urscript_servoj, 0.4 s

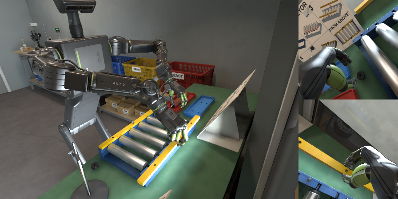R joints 90 16 -107 66 63 -52 64, 660 -70 137, 1 1 -100, 100 1 1, 17, tips 15 29 124, 23 60 125, 6 60 125, -10 43 56, -22 42 51. L joints 77 63 -99 117 38 -58 72, 479 262 98, 1 1 -100, -100 -2 -1, 43, tips 15 -18 124, 24 -76 125, 7 -77 126, -10 -40 66, -21 -39 60. Torso joints 457. Base. Camera 916 -529 562, -57 70 -43, 79 61 -6
servoj([1.5735, 0.2824, -1.8732, 1.1524, 1.0992, -0.9097, 1.1234]) # right
rq_move(211) # right
set_thumb([0.015, 0.029, 0.124]) # right
set_index([0.023, 0.060, 0.125]) # right
set_middle([0.006, 0.060, 0.125]) # right
set_ring([-0.010, 0.043, 0.056]) # right
set_little([-0.022, 0.042, 0.051]) # right
servoj([1.3464, 1.1062, -1.7264, 2.0361, 0.6649, -1.0147, 1.2598]) # left
rq_move(140) # left
set_thumb([0.015, -0.018, 0.124]) # left
set_index([0.024, -0.076, 0.125]) # left
set_middle([0.007, -0.077, 0.126]) # left
set_ring([-0.010, -0.040, 0.066]) # left
set_little([-0.021, -0.039, 0.060]) # left
set_torso([0.457])
set_base([0.000, 0.000, 0.0000])

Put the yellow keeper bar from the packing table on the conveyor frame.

servoj([1.5785, 0.2228, -1.8643, 1.2816, 1.0123, -1.0189, 1.3101]) # right
rq_move(249) # right
set_thumb([0.017, 0.050, 0.117]) # right
set_index([0.022, 0.049, 0.121]) # right
set_middle([0.005, 0.051, 0.121]) # right
set_ring([-0.010, 0.044, 0.056]) # right
set_little([-0.021, 0.042, 0.051]) # right
servoj([1.3464, 1.1051, -1.7267, 2.0364, 0.6647, -1.0159, 1.2605]) # left
set_middle([0.006, -0.076, 0.126]) # left
set_ring([-0.010, -0.040, 0.065]) # left
set_base([0.000, 0.000, -0.0003])
